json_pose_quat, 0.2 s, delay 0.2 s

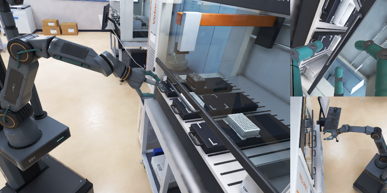R 669 343 174, 62 61 -49, 35 35 87, 71, tips 0 -43 146, 38 22 147, -38 22 147. Camera 952 -298 562, -40 75 -53, 86 50 6
{"arm": {"position": [0.669, 0.343, 0.174], "rotation": [0.194, 0.331, 0.798, 0.465], "gripper": 0.071, "thumb": [0.000, -0.043, 0.146], "index": [0.038, 0.022, 0.147], "middle": [-0.038, 0.022, 0.147]}}

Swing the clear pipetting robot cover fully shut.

{"arm": {"position": [0.650, 0.325, 0.176], "rotation": [0.193, 0.331, 0.799, 0.463], "gripper": 0.070, "index": [0.037, 0.022, 0.147], "middle": [-0.037, 0.022, 0.147]}}
